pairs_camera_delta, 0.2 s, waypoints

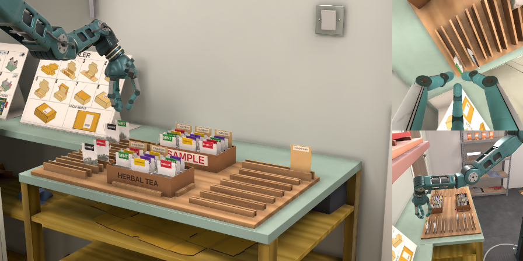R -234 -79 2069, 1 96 27, -100 0 4, 20, tips 0 -18 153, 16 9 153, -16 9 153. Base. Camera 614, -1 -96 -27

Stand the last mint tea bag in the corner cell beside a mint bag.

position x=+0 y=+35 z=+9 grip=-4 thumb thumb_x=+0 thumb_y=+3 thumb_z=+0 index index_x=-3 index_y=-2 index_z=+0 middle middle_x=+3 middle_y=-2 middle_z=+0 | base forward=+0 left=+0 turn_left=+0.0
